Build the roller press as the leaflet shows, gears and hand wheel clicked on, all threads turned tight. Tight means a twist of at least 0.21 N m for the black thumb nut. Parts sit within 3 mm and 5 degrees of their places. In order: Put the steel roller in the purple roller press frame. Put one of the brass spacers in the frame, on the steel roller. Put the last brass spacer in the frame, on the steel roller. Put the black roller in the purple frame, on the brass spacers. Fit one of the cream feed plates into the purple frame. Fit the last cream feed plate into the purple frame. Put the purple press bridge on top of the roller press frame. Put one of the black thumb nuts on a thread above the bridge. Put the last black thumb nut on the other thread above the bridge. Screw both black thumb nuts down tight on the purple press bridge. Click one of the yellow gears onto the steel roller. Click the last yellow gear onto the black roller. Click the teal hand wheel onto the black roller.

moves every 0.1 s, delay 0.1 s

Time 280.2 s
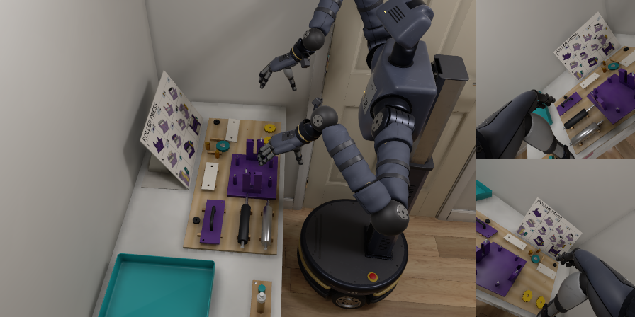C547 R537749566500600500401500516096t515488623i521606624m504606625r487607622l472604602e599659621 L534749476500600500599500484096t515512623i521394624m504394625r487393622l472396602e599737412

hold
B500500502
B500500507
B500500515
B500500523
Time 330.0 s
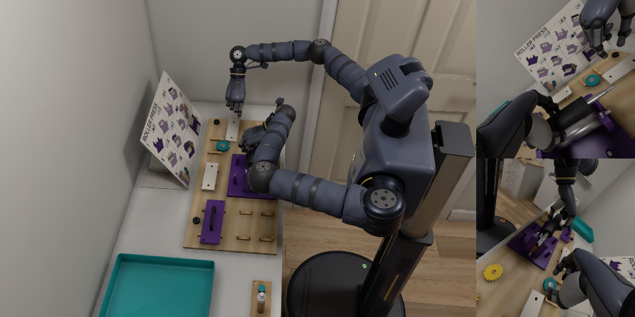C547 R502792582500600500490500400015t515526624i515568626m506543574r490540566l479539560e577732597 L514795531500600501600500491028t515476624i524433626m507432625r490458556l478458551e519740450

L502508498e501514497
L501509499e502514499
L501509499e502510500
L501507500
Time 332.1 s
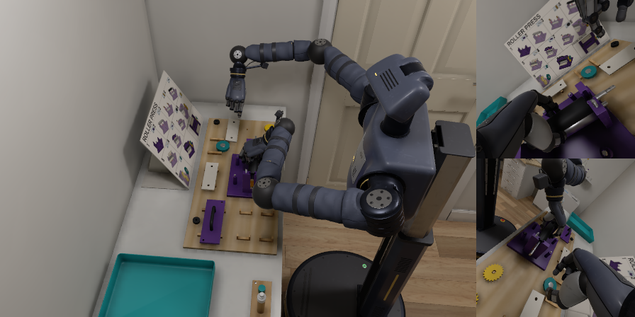C547 R502792582499600500490500400015t515526624i515568626m506543574r490540566l479539560e577732597 L515810531500600502600500492032t515478625i524431626m507431626r490457556l478458551e522757449

Lt500507499i500492499m500492499r500500503l501502502
Lt500505499m499494499r500501504l501503504
Li500496500r500502507l500501504
Lt500500501l500501503
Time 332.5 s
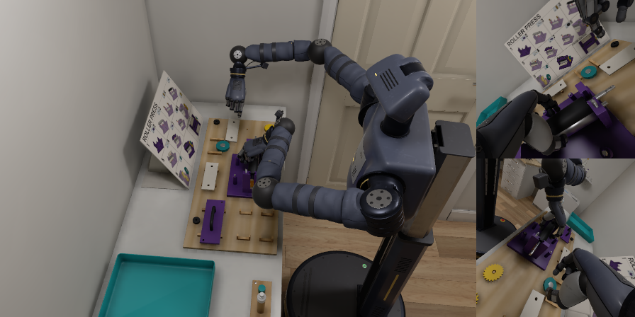C547 R502792582499600500490500400015t515526624i515568626m506543574r490540566l479539560e577732597 L515810531500600502600500492046t515484624i524423625m507423625r490458559l479460553e522757449

Lt500499500r500499503
Lt500499500i500501500r500500502l500500502
Lr500500502l500500502
hold
Lr500501501l500500502
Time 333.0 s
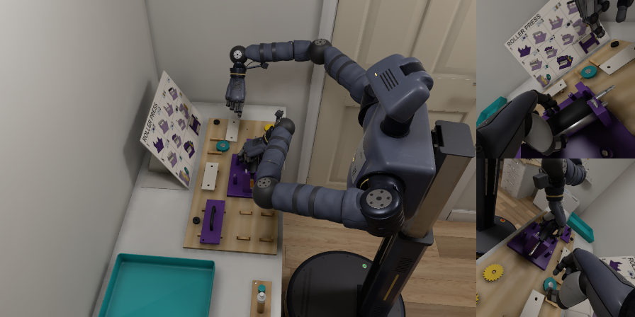C547 R502792582500600500490500400015t515526624i515568626m506543574r490540566l479539560e577732597 L515810531500600502600500492046t515484624i524423626m506423625r490459564l478460557e522757449

Lr500501501
Rt500496501i500505501
Rt499485502i499517501 Ll501500501
Rt500472501i500529500
Rt500468498i500530497
Rt501477496i501520496
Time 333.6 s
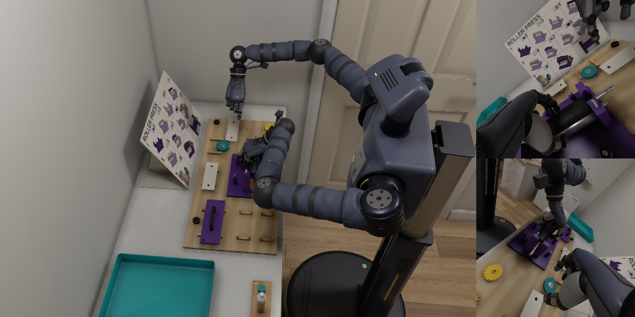C547 R502792582499600500490500400039t514511626i514586627m506543574r490540566l479539560e577732597 L515810531500600502600500492046t515484624i524423625m506423625r490460566l479460559e522757449

hold
Rt500495499
hold
Rt500501501i500499500
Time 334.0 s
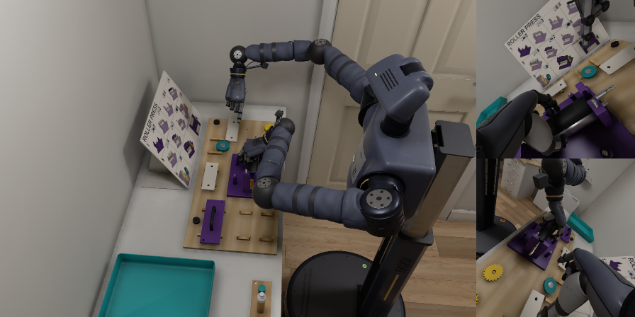C547 R502792582499600500490500400070t515489623i515604624m506543574r490540566l479539560e577732597 L515810531500600502600500492046t515484624i524423625m506423625r490460566l479460559e522757449

R499504503499504500500t500516502i500491501 L500493499
R496511507499512500500t500517500i500488500 L501482499
R495517511498522500500t500512500 L500473498500502500500
R494520513497530501500i500496497 L500467494500505500500
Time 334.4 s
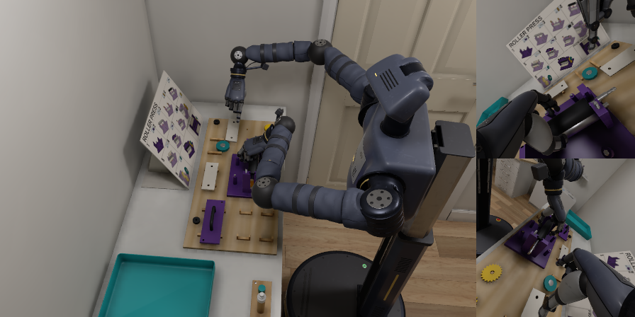C547 R501794583500600499482499402055t515498624i515593627m506543574r490540566l479539560e578733597 L515806530500600502600500492046t515484624i524423625m506423625r490460566l479460559e522755448

R494520514497535502500i500492487e524504510 L498470479500512500500e483483471
R494519513497537502500t500499497i500495492 L495478457499522500500e476484444
R494519510497537503500t500504494i500497492 L493486441499530500500e477488422
R494518508498537503500t500505493i500499496 L494493435500534500500e485491409
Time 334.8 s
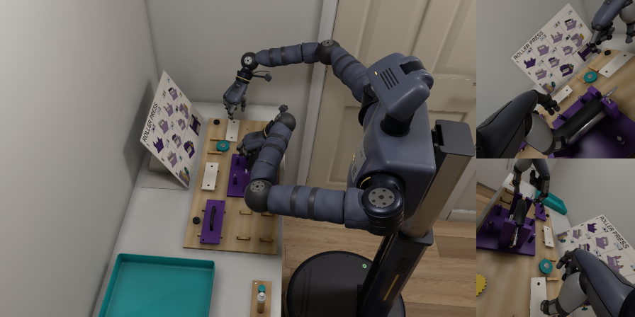C547 R498803590497600495437494423044t515504624i515583617m506543574r490540566l479539560e587736601 L514794521500600501596501473046t515484624i524423625m506423625r490460566l479460559e515748435

R495517509499535503500t500504493i500498496 L495497438500532500500
R496518510499533503500t500504492 L495498445499527500500
R497517509499529503500t500503500i500497500 L496499454499521500500
R497513506500521503500t500499500i500500499 L497500470499512499500
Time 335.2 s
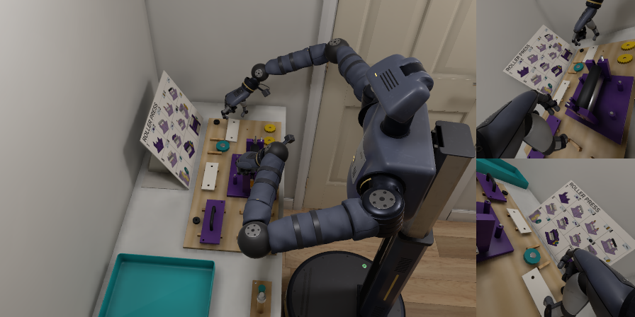C547 R496811594491599496407490466037t515510615i515581612m506543574r490540566l479539560e595736603 L511791494499600501574501432046t515484624i524423625m506423625r490460566l479460559e512745398

R498510504500515502500t500501499i500499500e493486499 L498501483
R498509504500512502500t500505497i500497499m500500499r500500499l500500499e490486498 L499501489500501500500
R498509503500511502500t501509498i501493499m500500497r500500497l500500497e492492498 L499501489500501500500
R499509502500511501500t500500497i500502500m500500501r500500501l500499500e495499500 L499500488500502500500
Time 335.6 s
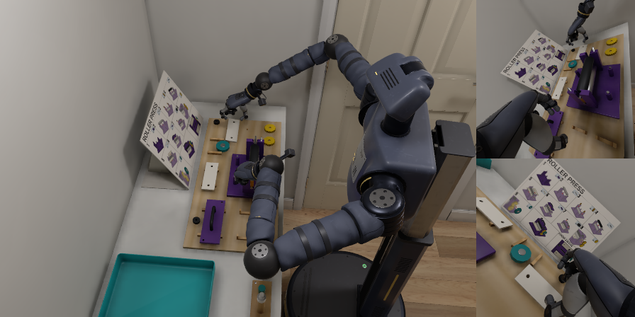C547 R494816596486599499401486491034t515513614i515579612m506543574r490540565l479539560e593731603 L511791484499600501566501425046t515484624i524423625m506423625r490460566l479460559e516743385

R498510502500511501500l500500501e499510500 L499499491e503499492
R497513502500510501500 L499500496e501497496
R499513504500507501500
R500509504 L500500501
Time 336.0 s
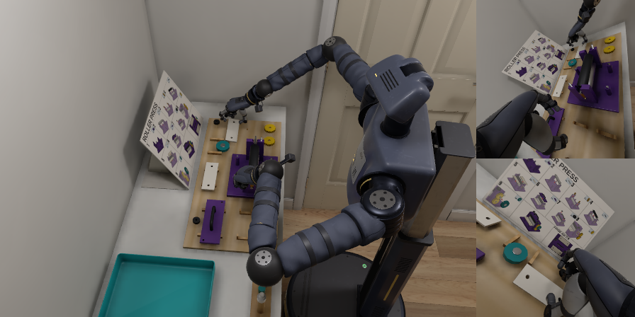C547 R494821596485599501401485506034t515513611i515581612m506543574r491540566l479539559e591734603 L510792481499600501564501423046t515484624i524423625m506423625r490460566l479460559e517743381

R500505501500501500500
R500501499
hold
hold
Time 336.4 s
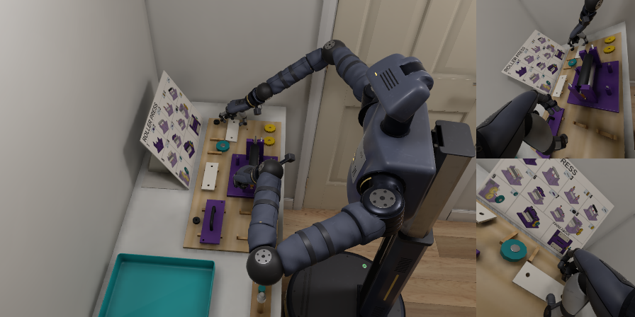C547 R493824597484599501402484509035t515513611i515581612m506543574r490540566l479539560e592737602 L510792481499600500564501423046t515484624i524423625m506423625r490460566l479460559e517743381

hold
hold
hold
L500500500
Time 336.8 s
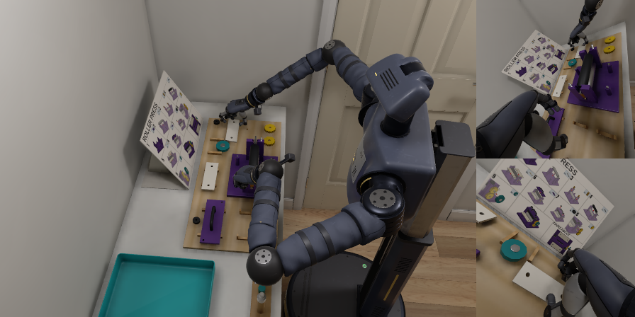C547 R494824597484599501402484509035t515513611i515581612m506543574r490540566l479539560e592737602 L510792481499600500564501423046t515484624i524423625m506423625r490460566l479460559e517743381

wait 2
R500508500
R500516500
R500519500
R500518500
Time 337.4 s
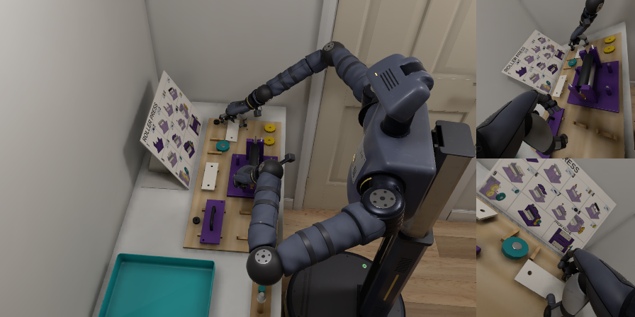C547 R494827597484599501402484509035t515513611i515581612m506543574r490540566l479539560e591739602 L510792481499600501564501423046t515484624i524423625m506423625r490460566l479460559e517743381

R500514500 L500500500
R500510500t501504496i501496496
R500506500t501505496i501495496
R500503500i501496497
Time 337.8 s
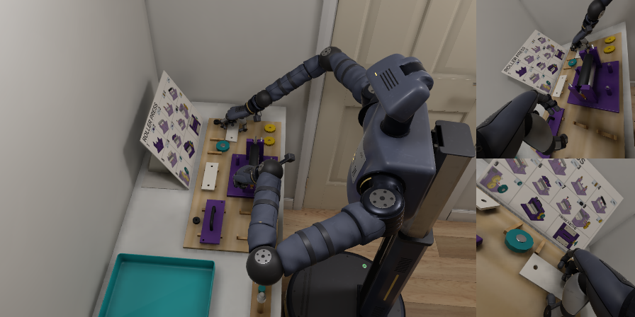C547 R493834597484599501402484509033t515514609i516580611m506543574r490540566l479539560e589744601 L510792481499600501564501423046t515484624i524423625m506423625r490460566l479460559e517743381

R500502500t499500500i500501500
Rt500502500i500497500m500500499r500500499l500500499
R501502501m500500497r500500497l500500498
Rt500504499i500495498l500500497
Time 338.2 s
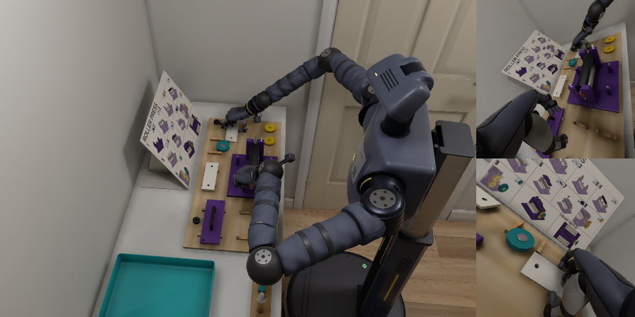C547 R493834597484599501402484509029t516517607i516578608m506543574r491540566l479539559e589744601 L510792481499600501564501423046t515484624i524423625m506423625r490460566l479460559e517743381

Rm500500497r500500497
Rm500500497r499500497l500501498
Rr499501498
hold
R500501501
